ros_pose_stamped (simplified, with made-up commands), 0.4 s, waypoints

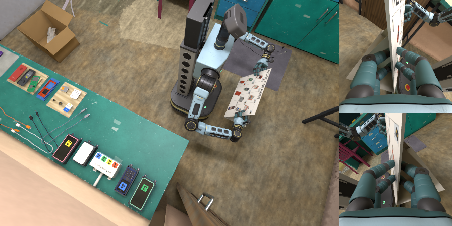R 394 -176 553, 3 95 -30, 87 -17 -47, 0, tips 19 -7 130, 19 7 131, -19 8 131, -19 -6 130. L 402 181 554, -2 -96 -30, -88 -13 47, 0, tips 19 7 130, 19 -7 131, -19 -8 130, -19 6 130. Base. Camera 100 -784 1774, -15 29 -95, 90 43 -1
right_pose: {position: {x: 0.3942, y: -0.1762, z: 0.5531}, orientation: {x: -0.702, y: -0.397, z: -0.307, w: 0.505}}
right_gripper: {position: 0.0000}
right_thumb: {thumb_x: 0.0190, thumb_y: -0.0067, thumb_z: 0.1300}
right_index: {index_x: 0.0186, index_y: 0.0073, index_z: 0.1308}
right_middle: {middle_x: -0.0186, middle_y: 0.0081, middle_z: 0.1306}
right_ring: {ring_x: -0.0186, ring_y: -0.0056, ring_z: 0.1302}
left_pose: {position: {x: 0.4022, y: 0.1808, z: 0.5539}, orientation: {x: 0.690, y: -0.414, z: 0.295, w: 0.515}}
left_gripper: {position: 0.0000}
left_thumb: {thumb_x: 0.0185, thumb_y: 0.0071, thumb_z: 0.1305}
left_index: {index_x: 0.0186, index_y: -0.0071, index_z: 0.1305}
left_middle: {middle_x: -0.0186, middle_y: -0.0078, middle_z: 0.1304}
left_ring: {ring_x: -0.0186, ring_y: 0.0063, ring_z: 0.1303}
base: {forward: 0.0000, left: 0.0000, turn_left: 0.000}

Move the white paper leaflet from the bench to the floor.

right_pose: {position: {x: 0.3938, y: -0.1769, z: 0.5061}, orientation: {x: -0.703, y: -0.397, z: -0.307, w: 0.504}}
right_thumb: {thumb_x: 0.0194, thumb_y: -0.0003, thumb_z: 0.1271}
right_index: {index_x: 0.0176, index_y: -0.0085, index_z: 0.1229}
right_middle: {middle_x: -0.0196, middle_y: -0.0106, middle_z: 0.1199}
right_ring: {ring_x: -0.0196, ring_y: 0.0078, ring_z: 0.1233}
left_pose: {position: {x: 0.4021, y: 0.1807, z: 0.5069}, orientation: {x: 0.691, y: -0.413, z: 0.294, w: 0.515}}
left_thumb: {thumb_x: 0.0194, thumb_y: 0.0001, thumb_z: 0.1275}
left_index: {index_x: 0.0176, index_y: 0.0070, index_z: 0.1235}
left_middle: {middle_x: -0.0186, middle_y: 0.0099, middle_z: 0.1206}
left_ring: {ring_x: -0.0196, ring_y: -0.0038, ring_z: 0.1253}
